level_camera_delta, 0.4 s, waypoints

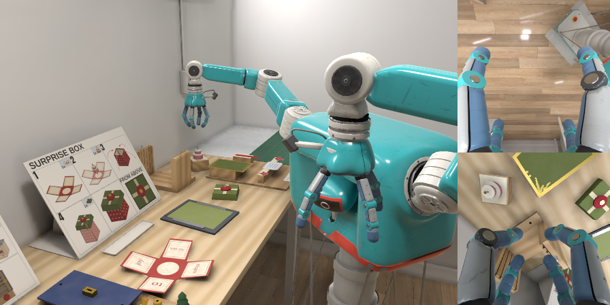R -134 378 1506, 0 100 -1, -26 -1 -97, 41, tips 0 -27 123, 27 0 123, 0 27 123, -27 0 123. L 177 287 556, 0 100 0, -36 0 93, 126, tips 0 73 123, 73 0 123, 0 -73 123, -73 0 123. Base. Camera 613, 0 31 95, 100 1 0

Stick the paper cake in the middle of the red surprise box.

R483573621501516500501t500500500i501500500m500501500r499500500 L500500500 B500500500
